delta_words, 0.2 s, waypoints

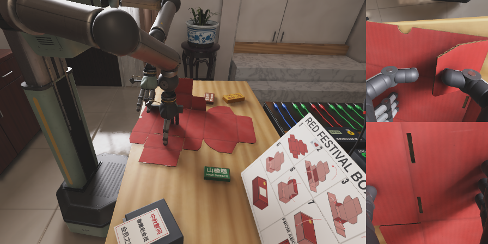R -45 569 729, 0 100 1, 16 -1 99, 126, tips 0 -74 145, 23 71 147, 0 71 147, -23 71 147. L -150 544 892, -5 97 -25, 15 26 95, 25, tips 0 26 127, 23 -98 133, 0 -17 127, -23 -96 135. Base. Camera 586, 1 58 81, 100 -3 0

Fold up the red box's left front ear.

R left 1 down 18 near 2 tipaway 0 close 14t500509503i500497501m500497501r500497501 L right 1 down 21 near 5 tipnear 4 tipleft 1 close 2t500497500i500506505m500502501r500504503 B500500500
